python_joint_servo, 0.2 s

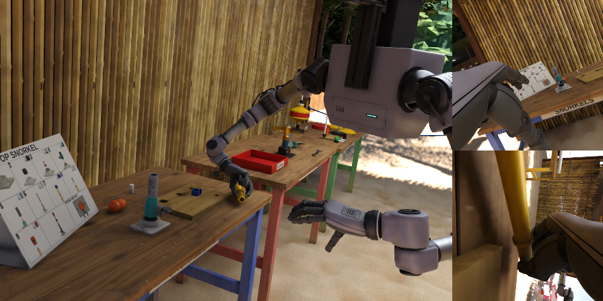R joints -37 64 81 122 -89 158, 126 -463 35, 36 69 -62, -89 46 0, 16, tips 15 32 124, 22 63 125, 5 63 125, -12 41 57, -27 38 52. L joints -13 32 101 -72 57 108, 389 182 202, 17 -64 -75, -52 59 -62, 96, tips 15 12 123, 26 -105 124, 5 -106 125, -16 -106 122, -40 -102 103. Torso joints 489. Base. Camera 1113 832 587, -55 -80 -22, -83 54 11
right.servo_j([-0.650, 1.122, 1.409, 2.121, -1.549, 2.753])
right.gripper.move(0.016)
right.move_thumb(0.015, 0.032, 0.124)
right.move_index(0.022, 0.063, 0.125)
right.move_middle(0.005, 0.063, 0.125)
right.move_ring(-0.012, 0.041, 0.057)
right.move_little(-0.027, 0.038, 0.052)
left.servo_j([-0.221, 0.563, 1.768, -1.253, 0.991, 1.891])
left.gripper.move(0.096)
left.move_thumb(0.015, 0.012, 0.123)
left.move_index(0.026, -0.105, 0.124)
left.move_middle(0.005, -0.106, 0.125)
left.move_ring(-0.016, -0.106, 0.122)
left.move_little(-0.040, -0.102, 0.103)
torso.move(0.489)
base.move(0.000, 0.000, 0.000)

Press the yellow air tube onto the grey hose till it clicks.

right.servo_j([-0.634, 1.182, 1.503, 2.109, -1.525, 2.783])
right.gripper.move(0.002)
right.move_thumb(0.017, 0.053, 0.117)
right.move_index(0.021, 0.054, 0.122)
right.move_middle(0.005, 0.052, 0.121)
right.move_ring(-0.011, 0.041, 0.057)
right.move_little(-0.027, 0.039, 0.052)
left.servo_j([-0.221, 0.564, 1.768, -1.253, 0.990, 1.891])
